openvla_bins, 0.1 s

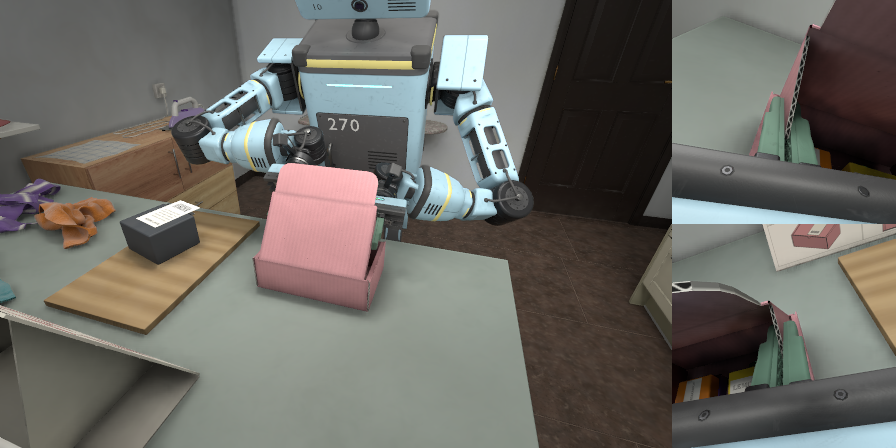R -124 -20 696, -31 79 -53, -93 -13 34, 2. L 67 33 650, -23 63 -74, -97 -16 16, 2. Base. Camera 1305, -1 -87 -49

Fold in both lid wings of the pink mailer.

129 125 130 128 128 128 98 128 128 128 128 128 128 11 128 128 128
